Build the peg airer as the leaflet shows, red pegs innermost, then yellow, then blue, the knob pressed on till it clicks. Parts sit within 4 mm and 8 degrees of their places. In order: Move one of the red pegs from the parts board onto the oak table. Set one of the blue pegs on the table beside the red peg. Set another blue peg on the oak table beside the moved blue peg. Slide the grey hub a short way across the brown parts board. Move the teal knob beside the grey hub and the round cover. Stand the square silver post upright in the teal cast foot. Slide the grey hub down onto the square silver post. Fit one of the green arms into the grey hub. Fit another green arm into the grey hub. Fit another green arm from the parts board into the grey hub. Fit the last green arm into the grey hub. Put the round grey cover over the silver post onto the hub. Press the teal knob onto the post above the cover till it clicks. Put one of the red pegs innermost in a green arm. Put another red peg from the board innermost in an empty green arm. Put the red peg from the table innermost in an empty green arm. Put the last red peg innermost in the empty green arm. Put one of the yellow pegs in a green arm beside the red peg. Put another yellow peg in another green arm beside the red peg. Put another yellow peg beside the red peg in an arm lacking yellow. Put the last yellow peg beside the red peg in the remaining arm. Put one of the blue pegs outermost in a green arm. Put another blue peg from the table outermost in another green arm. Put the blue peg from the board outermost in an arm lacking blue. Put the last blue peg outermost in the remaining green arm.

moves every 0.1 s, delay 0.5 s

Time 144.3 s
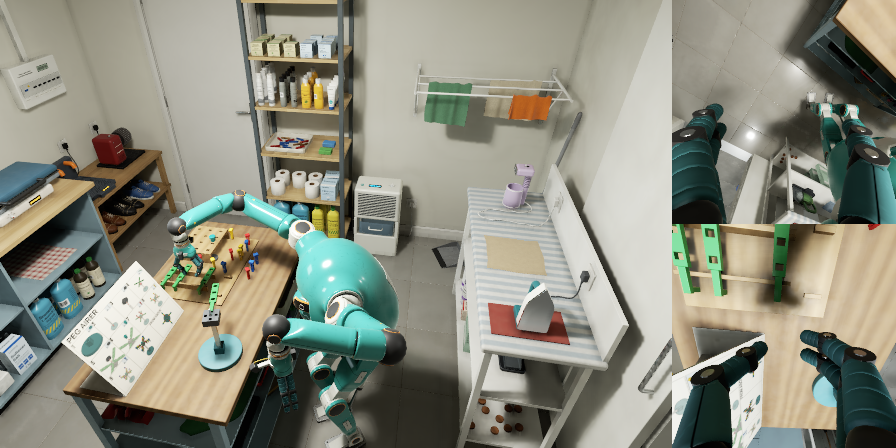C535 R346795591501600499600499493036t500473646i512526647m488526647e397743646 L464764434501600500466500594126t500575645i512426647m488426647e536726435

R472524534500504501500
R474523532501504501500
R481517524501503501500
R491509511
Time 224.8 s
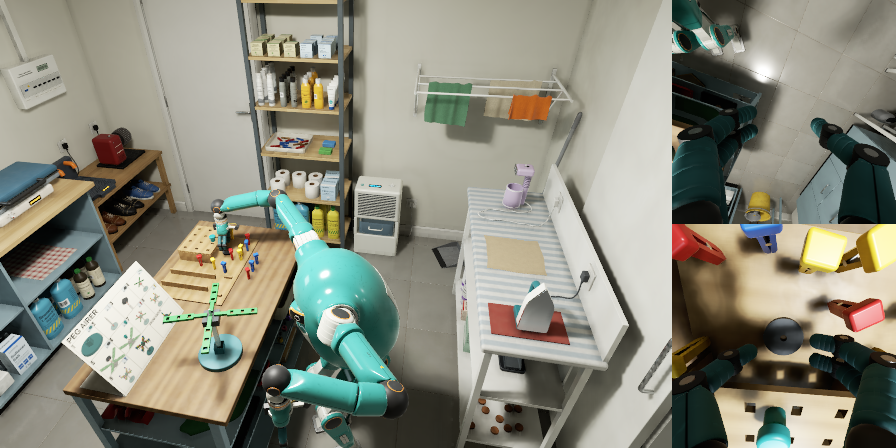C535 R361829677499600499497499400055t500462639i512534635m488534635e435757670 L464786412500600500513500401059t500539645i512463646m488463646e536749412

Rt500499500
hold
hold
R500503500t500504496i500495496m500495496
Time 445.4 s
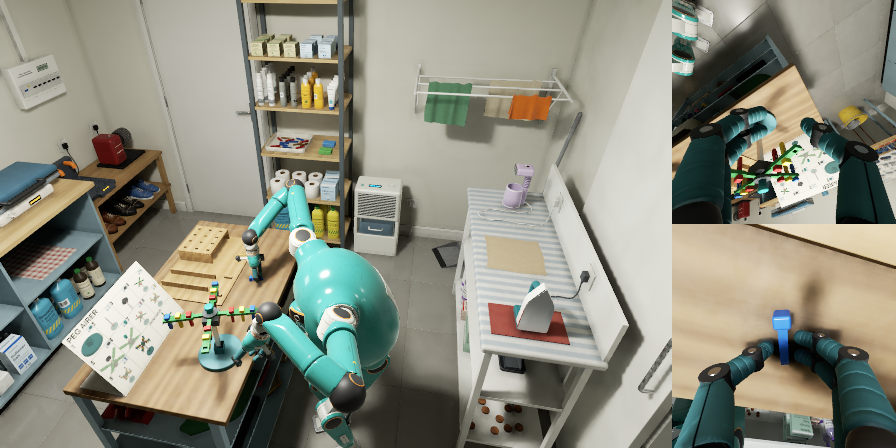C535 R407836625500600500493500600022t500480646i512519646m488519646e455745673 L433772462461592507431476431036t500527645i512474646m488474647e508735407

hold
Rt500505500m500496500
Rt500505500i500495500m500495500
Rt500505500i500495500m500495500
Rt500505500i500495500
Rt500501500i500495500m500495500
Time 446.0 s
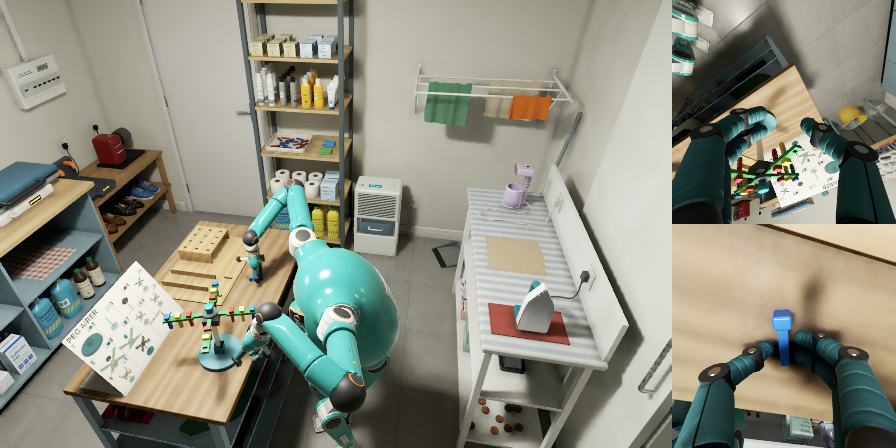C535 R407837625500600500493500600021t500481646i512518646m488518646e454745673 L433772462461592507431476431036t500527645i512474646m488474647e508735407

Rt500504498i500497499m500497499
Rt500509496i500494497m500494497
Rt500513494i500492496m500492496
hold
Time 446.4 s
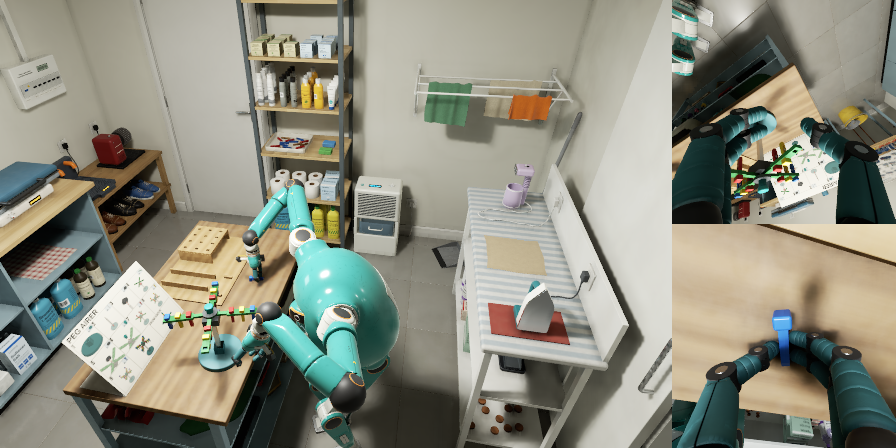C535 R407837625500600500493500600009t500487646i512513647m488513647e454745673 L433772462461592507431476431036t500527645i512474646m488474647e508735407

Rt500512495i500491497m500491497
Ri500491496
hold
hold
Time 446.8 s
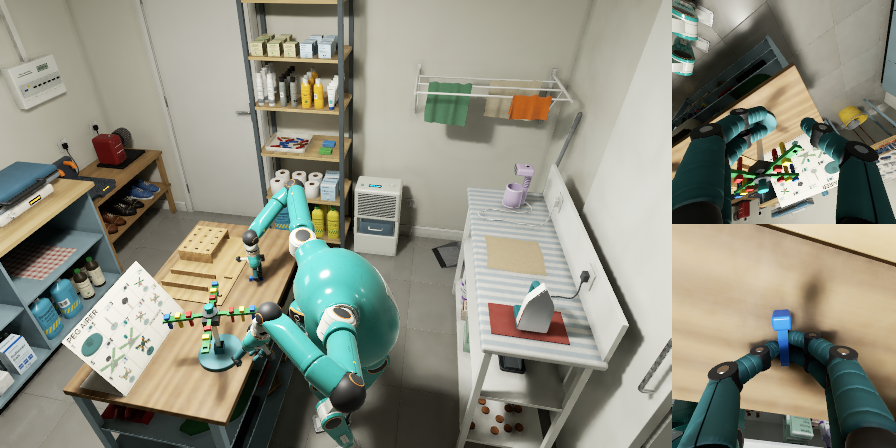C535 R407837625500600500493500600006t500488646i512511647m488511646e454745673 L433772462461592507431476431036t500527645i512474646m488474647e508735407

hold
hold
hold
R499498500
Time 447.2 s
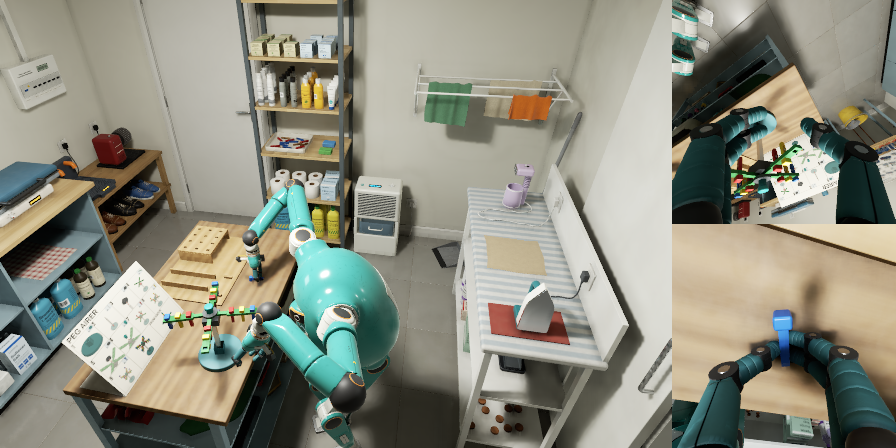C535 R407837625500600500493500600005t500489645i512511647m488511647e454745673 L433772462461592507431476431036t500527645i512474646m488474647e508735407

R499496500
R500493500
R501490500
R500485500e509505502
R500478500
R500480500
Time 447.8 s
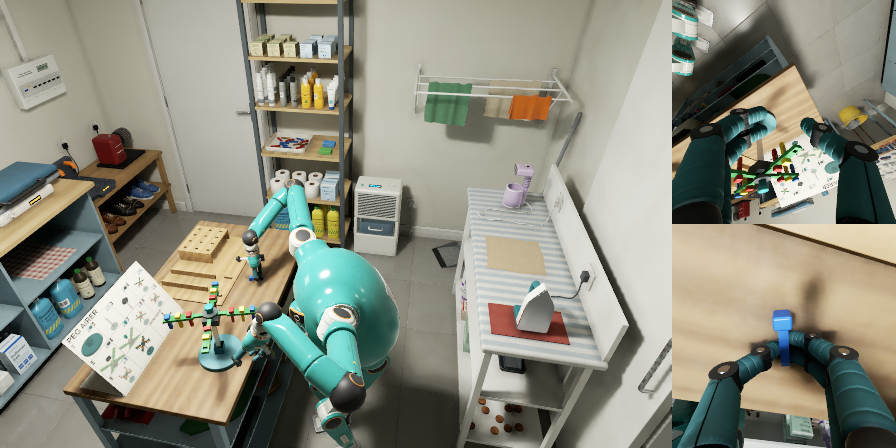C535 R407836625500600500493500600005t500489645i512511646m488511647e454745673 L433772462461592507431476431036t500527645i512474646m488474647e508735407

R500489500
hold
hold
hold
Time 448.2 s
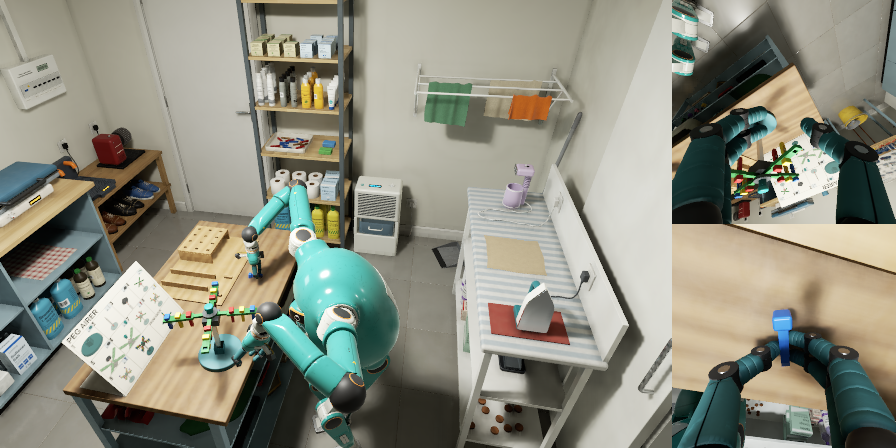C535 R407831625500600500493500600005t500489645i512511646m488511647e457746674 L433772462461592507431476431036t500527645i512474646m488474647e508735407

hold
R497491495499496501500 L496491506500504501500
R493481491497492502500 L491483513499508503500
R491477489496490502500 L488482517499510504500
R491478488496490502500 L487485520499512504500
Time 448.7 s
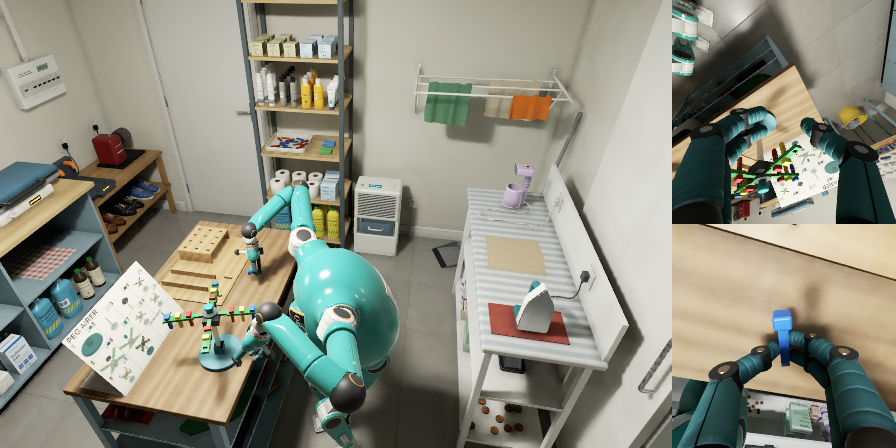C535 R407826625500600500493500600005t500489645i512511646m488511647e460747674 L432772462461592507431476431036t500527645i512474646m488474647e508735407

R490480486495488503500 L484490523499514505500
R488481483495486504500 L482494526499516506500
R487482482494484504500e490503499 L481495527499517507500
R486482482494484504500 L481495527499517507500
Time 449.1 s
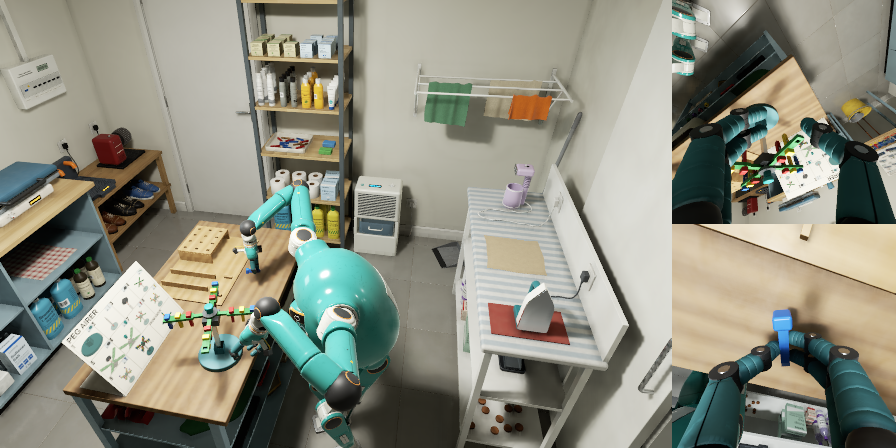C535 R405821623498600497485502599005t500489645i512511646m488511647e460747674 L430767465459591509427474437036t500527645i512473646m488474647e505733408

R486482482494485504500 L481496527499517507500
R487482482494485504500 L480496527499516506500e478493506
R487482482494485505500 L480495527499516506500e478493507
R487482483494485505500 L481495527499517507500e477495508
